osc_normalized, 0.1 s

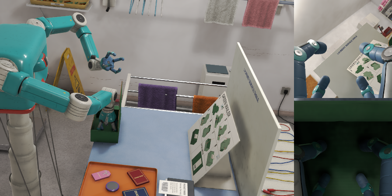R 450 -60 15, 0 0 -100, -67 74 0, 65, tips 0 -40 123, 40 0 123, 0 39 123, -39 0 123. L 483 191 292, 57 -70 43, -72 -68 -13, 66, tips 0 40 123, 39 0 123, 0 -39 123, -40 0 123. Base. Camera 481 -1591 1087, 9 87 -49, 99 -5 9

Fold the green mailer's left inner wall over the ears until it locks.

[0.000, 0.000, 0.000, 0.000, 0.000, 0.000, -0.14, 0.000, 0.000, 0.000, 0.000, 0.000, 0.000, 0.000, 0.000, 0.000, 0.000, 0.000, 0.000, 0.063, 0.047, 0.000, -0.119, 0.127, 0.092, -0.04, 0.000, 0.000, 0.000, 0.000, 0.000, 0.000, 0.000, 0.000, 0.000, 0.000, 0.000, 0.000, 0.000, 0.000, 0.000]
